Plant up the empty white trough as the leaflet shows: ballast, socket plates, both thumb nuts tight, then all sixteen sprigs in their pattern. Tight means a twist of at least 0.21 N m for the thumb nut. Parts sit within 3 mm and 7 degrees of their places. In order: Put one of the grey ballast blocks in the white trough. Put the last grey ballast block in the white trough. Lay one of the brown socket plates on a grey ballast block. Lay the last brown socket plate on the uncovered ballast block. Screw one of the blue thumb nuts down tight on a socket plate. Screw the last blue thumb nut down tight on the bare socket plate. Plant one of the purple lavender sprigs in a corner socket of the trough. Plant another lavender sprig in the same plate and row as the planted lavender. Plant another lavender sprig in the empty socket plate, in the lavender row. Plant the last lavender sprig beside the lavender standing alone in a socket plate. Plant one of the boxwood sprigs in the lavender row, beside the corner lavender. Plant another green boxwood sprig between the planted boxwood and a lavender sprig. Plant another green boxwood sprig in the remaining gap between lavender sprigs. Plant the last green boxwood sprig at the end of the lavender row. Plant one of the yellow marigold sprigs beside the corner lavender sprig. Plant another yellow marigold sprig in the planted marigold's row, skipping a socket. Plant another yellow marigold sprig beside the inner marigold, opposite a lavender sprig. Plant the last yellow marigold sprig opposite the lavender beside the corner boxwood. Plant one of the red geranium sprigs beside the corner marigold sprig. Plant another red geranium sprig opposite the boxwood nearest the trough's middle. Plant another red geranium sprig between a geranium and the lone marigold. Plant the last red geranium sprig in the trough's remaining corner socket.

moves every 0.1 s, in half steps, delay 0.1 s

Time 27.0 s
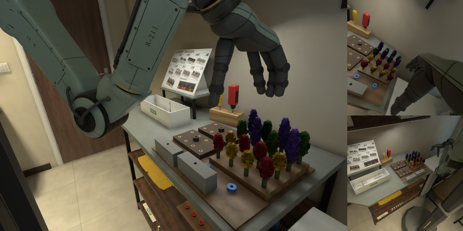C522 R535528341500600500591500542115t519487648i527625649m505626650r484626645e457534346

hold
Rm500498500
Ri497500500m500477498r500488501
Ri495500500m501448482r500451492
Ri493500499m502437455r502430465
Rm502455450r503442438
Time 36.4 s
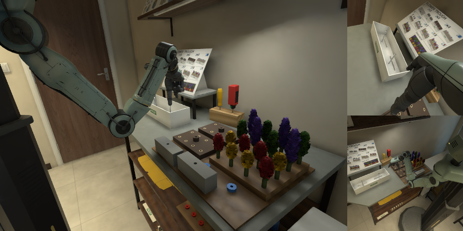C522 R496565474500600500526500597081t520487647i520621650m508553589r486548580e443572417

hold
hold
hold
R503508469504506491500t500502500i500499500
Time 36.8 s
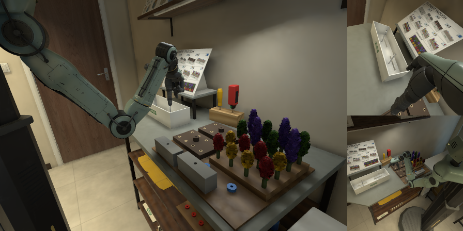C522 R496565474500600500526500597081t520487647i520621650m508553589r486548580e442571417

R505516435508514482500t500505501i500496500
R509524407505522485500t500508501i500493500
R515528390498526490500t500509501i500494499
R520532384494528493500t500510500
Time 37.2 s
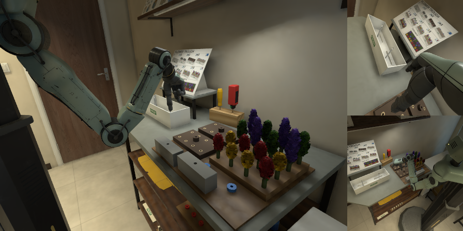C522 R498568461510599503535494593072t520492648i520614652m508553589r486548580e435578409

R522532384493528496500t500510500i500495499
R521530380491528496500t500510500i500493500
R519530380489530496500t500511500i500491500
R519532380489530498500t500504500i500496500
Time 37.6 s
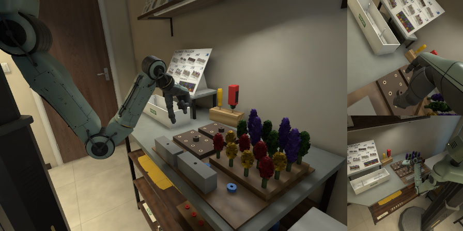C522 R503575431514599496557496582053t520507649i520604650m508553589r486548580e424583396

R521532380491528498500t500503500i500496500
R521532380491528496500
R521530380491528496500t500511499i500488499m500500498r500501497
R520530384491528496500t500502500i500499500m500499500r500500499
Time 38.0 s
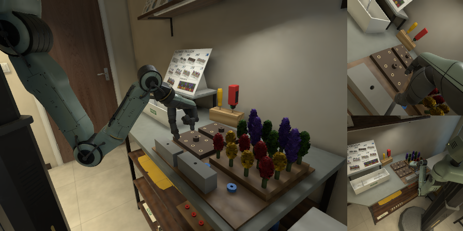C522 R508582404514598487573498568045t520511649i520599650m508553589r486548580e418585390

R520528393491526498500m500500501
R517522414493522497500t500497500
R512516440496516499500r500500501
R507510468
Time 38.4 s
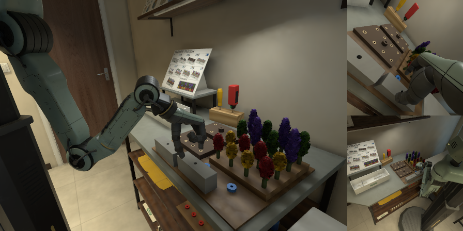C522 R511588382513597481584499554043t520514649i520598650m508553590r487548579e416585386

hold
hold
hold
R501514498498502499500t500502500i500499500
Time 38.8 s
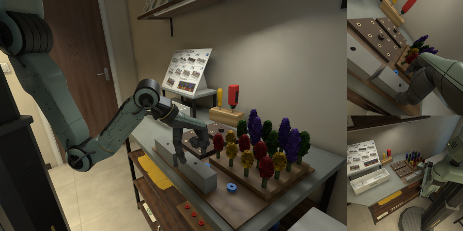C522 R512588380512597480585500552043t520514648i520598650m508553590r487548580e416585386

R503528495t500506500i500495500
R504534493
R504532493t500505500i500495500
R503524495t500504500i500495500
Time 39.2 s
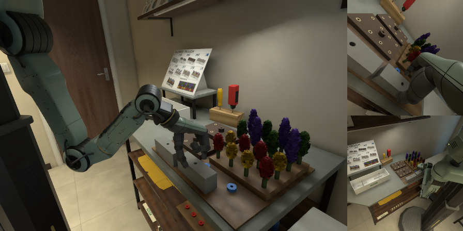C522 R513593379513597479586500552036t520518648i520594650m508553590r487548580e413586387

R501516498i500495500
Rt500503500i500494499
Rt500498500i500494500
Ri500499500
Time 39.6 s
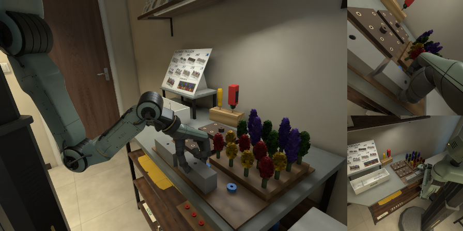C522 R513597378513597479586500552031t520520649i520588650m508553590r487548580e412586387

Rt501512498i501489498m500500498r500500498
Rt502526495i503477494m500499496r500500496
Rt503535491i505467489
Ri505468490m500500496r500500496
R500500500505500505500t503534491i505467489m500500496r500500497
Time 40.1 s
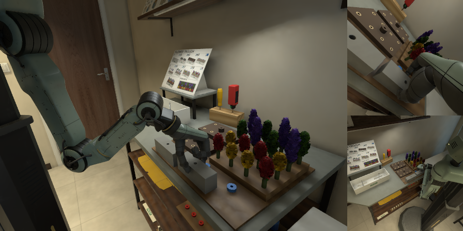C522 R513597378513597479586500552026t520523648i520586650m508552586r487548576e411586387

R501500498512498509500m500500496r500500497
R503500495519498512500m500500496r500501497
R503500493526500514500
R504500493526500516500m500500496r500501497
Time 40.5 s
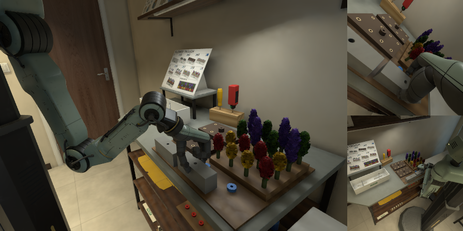C522 R513597378507599488585500552026t520524648i520586650m508552581r487549572e416585385

R505500495525500517500
R503500495519500512500t502534491m500501497r500501497
R501500498512500507500
hold
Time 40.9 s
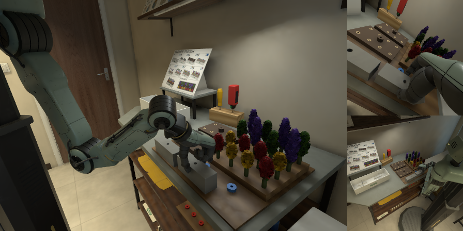C522 R513597377496600506585500552027t520523648i520586650m508552577r486550569e422583380

Rm500501499r500502499
hold
hold
R498470500501500494500
R498436500499500486500
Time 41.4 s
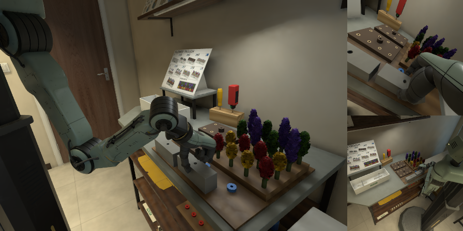C522 R513597377495600507585500552027t519524648i520586650m508554576r486552567e423583380

R497400507499500486500
R490380519500500492500
R480404556501500496500
R471446597503498497500
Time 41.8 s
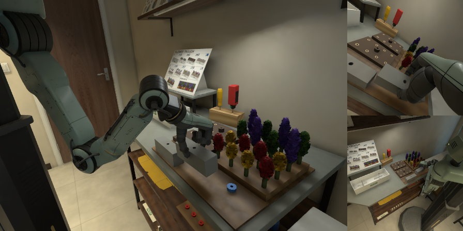C522 R513579379504600507585493552027t518524648i520586650m508554576r486552567e427581378

R466474619
R463480622504500499500
R462482618504500501500
R463484615504498501500
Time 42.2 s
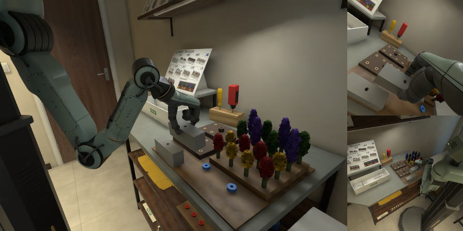C522 R505572407505600508585491552027t518523648i520586650m508554576r486552567e424583389

R466484617506498501500
R464484619t505534491
R463482615505498503500
R465482613
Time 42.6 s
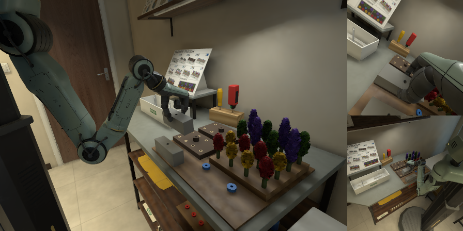C522 R498570430504599510585491552027t519523648i520586650m508554576r486552567e421584396

R466482611503500503500
R467484613503500503500
R467482615
R466482617502498501500
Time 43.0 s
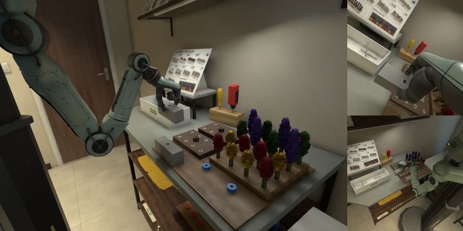C522 R490567459501599511585493552027t520523649i520586650m508554576r486552567e422582410

R464482617503498503500
R464482617
R464480617501500504500
R464482617499500504500
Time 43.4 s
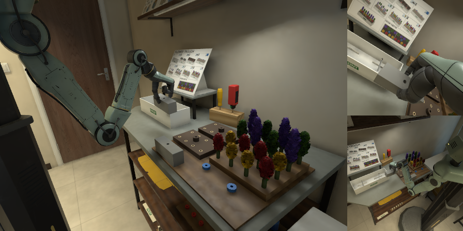C522 R483565483499599512585494553027t520524649i520586650m508554576r486552567e423579420

R466482617499498502500
R466480617500498502500
R466480617500500502500
R466480617500500502500
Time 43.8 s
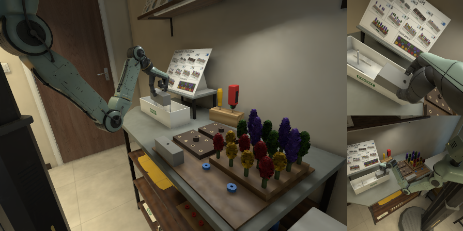C522 R475563510496599510585498553027t520524649i520586650m508554576r486552567e423572437

R466480617500498502500
R466480617
R466480617500500500500
R466480617
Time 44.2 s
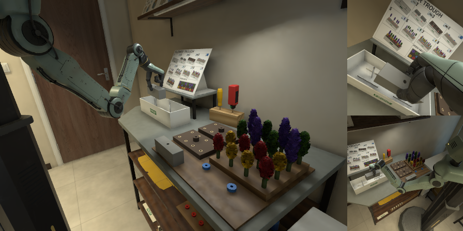C522 R466560540495600508584500554027t520524649i520586650m508554576r486552567e420558458

R468488610
R471498597
R483518559
R498534519
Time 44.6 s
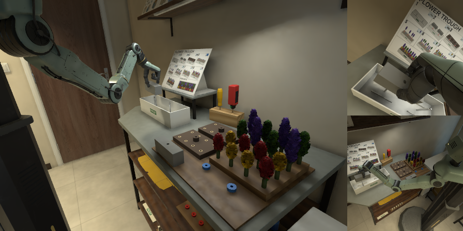C522 R459561564494600507584501554027t520524649i520586650m508554576r486552567e417548469

R505528497
hold
hold
hold
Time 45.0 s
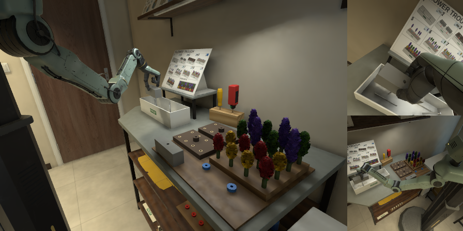C522 R459567565495600508584500554027t520524649i520586650m508554576r486552567e416550467

hold
hold
hold
R501490496
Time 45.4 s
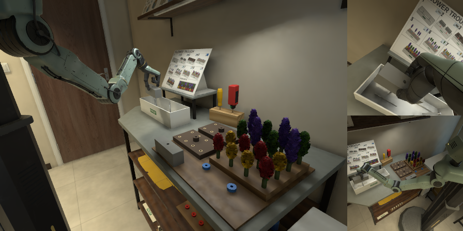C522 R459567565495600508584500554027t520524649i520586650m508554576r486552567e416550467

hold
R499490496
hold
hold
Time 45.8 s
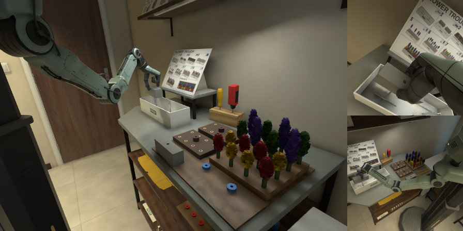C522 R459566564495600508584500554027t520524649i520586650m508554576r486552567e416551467

R503494495499500502500
R507496494
R507498496500500502500
R501500498
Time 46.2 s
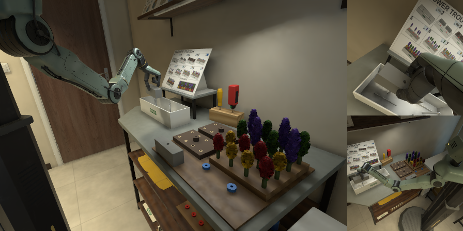C522 R460567564494600507584501554027t520524649i520586650m508554576r486552567e417550467

R500500498
R498500499500500500500
R499502496
R499506496
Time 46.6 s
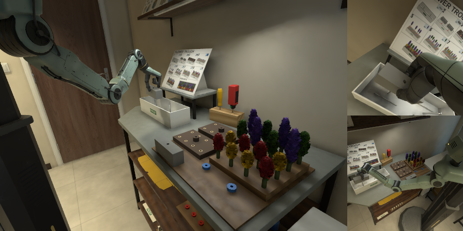C522 R460569564493600507584502554027t520524649i520586650m508554576r486552567e417551466

R500510498
R500510498
R500504498
hold
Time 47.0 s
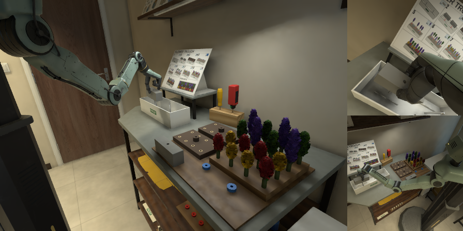C522 R460573564493600507584502554027t520524649i520586650m508554576r486552567e417552466

hold
hold
hold
hold
R498490499
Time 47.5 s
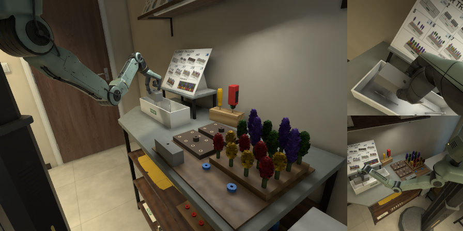C522 R460573564493600507584502554027t520524649i520586650m508554576r486552567e417552465

hold
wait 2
R498516500
R497544503
R496568501
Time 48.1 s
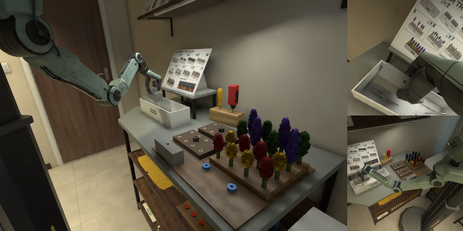C522 R460577564493600507584502554027t520524649i520586650m508554576r486552567e416554464

R498574500
R498564499
R498546499
R498532499
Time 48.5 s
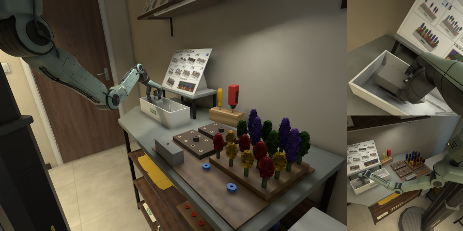C522 R460592565493600506584502554027t520524649i520586650m508554576r486552567e415557461

R500522498
R500510498
hold
hold
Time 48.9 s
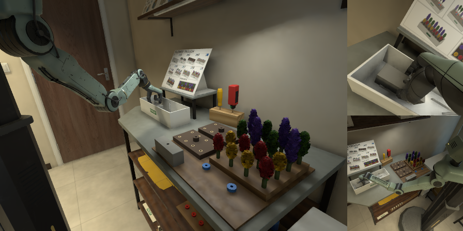C522 R460598565494600507584502554027t520523649i520586650m508554576r486552567e415558460

Rt502534490i505467490
R500500498t501526494i503475494
Rt500509499i501491499
R500498498t501500500i501500500
R500498498t501499500i501500500
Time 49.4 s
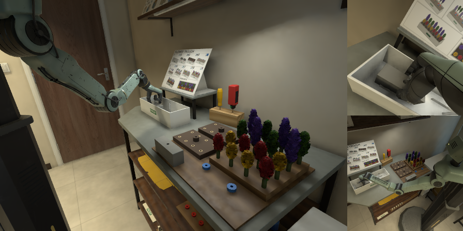C522 R460598565494600507584501554029t520522649i520587650m508554576r486552567e414559460

Ri500500499
Rt500499500i500500499
R500494498t500497500i500502500
R500470498t500493499i500506500m500499504r500498503
R500444500t500492499i500511500m500499507r500497507
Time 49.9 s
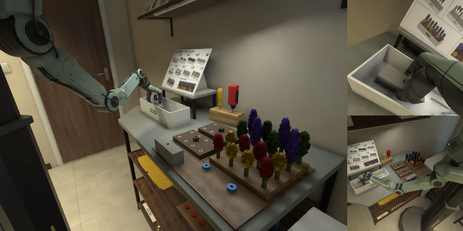C522 R460596564493600507584502554033t520520649i520590650m508554576r486552567e415558460

R500426500t499494500m500500507r500497508
R502422491t499498500i499504500m500500507r500498507
R508436457m500500506r500499505
R515460423t500501500i500499500m500499505r500500504
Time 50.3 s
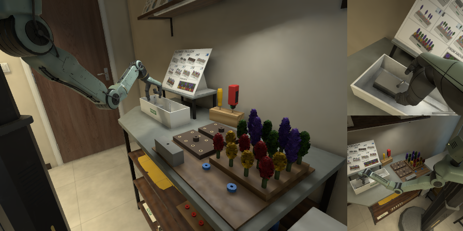C522 R460580563494599508584501554044t519513648i519600650m508553585r487548577e416557461

R521476396
R524486383
R525496377m500500501
R524500375
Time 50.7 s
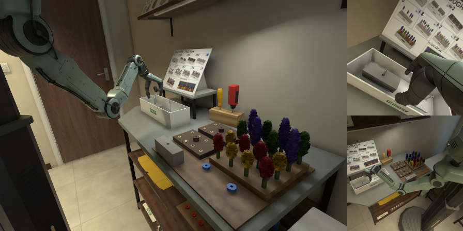C522 R465575539494599509584501554043t520514648i520599650m508552589r487548580e417568447

R526500375
R526502375
R526502375498500500500
R524502373
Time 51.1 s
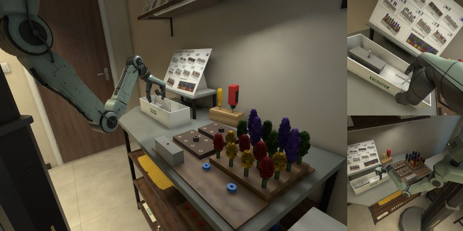C522 R470575511494599509584500554043t520514648i520599650m508552590r487548580e417577430

R524502373498498500500
R526502375
R526502375500500500500
R524502375
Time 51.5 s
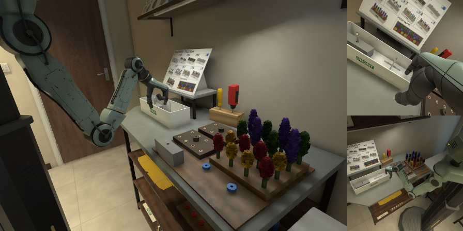C522 R475575487494599509584500554043t520514648i520599650m508552590r487548580e416582418

R523502378498500499500
R524502383498500499500
R523502388500500498500
R522502392
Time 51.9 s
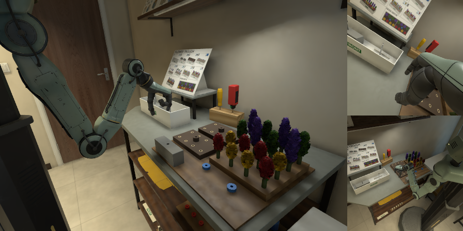C522 R480575457496599510584498554043t520514648i520599650m508552590r487548580e412586402

R520504395
R521508396498500499500
R521512396
R521524396
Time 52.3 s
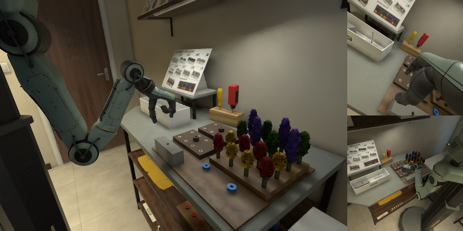C522 R485576433497599511584497555043t520514648i520599650m508552590r487548580e410587394

R521536398
R517546422497500503500
R510550455495500505500
R506536480495500505500
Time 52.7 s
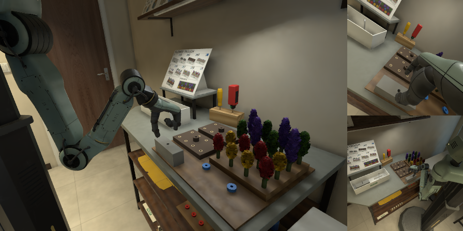C522 R488583415496599510584497555043t519514648i520599650m508552590r487548580e407587391

R501514496
R500502500
hold
hold
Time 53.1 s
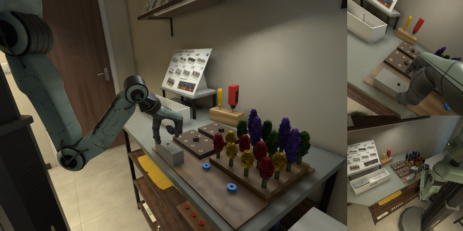C522 R489587412494599508584501555043t520514648i520599650m508552590r487548580e405587391

hold
R500502500
R500504502
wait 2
R498516500500504500500t500501500i500499500
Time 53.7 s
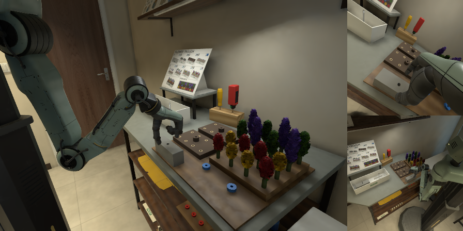C522 R489588413494599508584501555043t520514648i520599650m508552590r487548580e405587391

R496530501502508500500t500505500i500495500
R497534503t500506500i500494500
R499532504
R500526502t500504500i500496500
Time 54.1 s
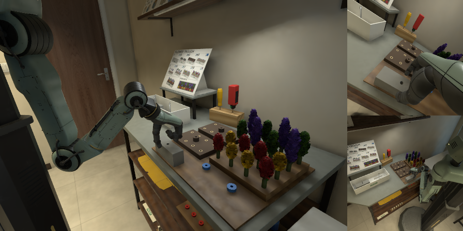C522 R488594413494599509585500552036t520518648i520594650m508552590r487548580e399588391

R498518500t500503500i500496500
Rt500503500i500496500
Rt500503500i500496500
R500500502t500503500i500496500
